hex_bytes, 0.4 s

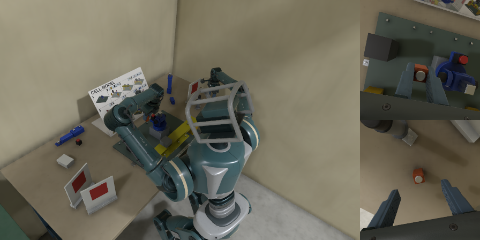R 317 954 1381, 1 100 0, -24 0 97, 68. L -112 822 953, -25 95 17, 56 0 83, 19. Base. Camera 1029, 6 65 75, 100 -9 0

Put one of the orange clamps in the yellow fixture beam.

8008008008008008006113BF8EE65D7F67FB834DD5800800800
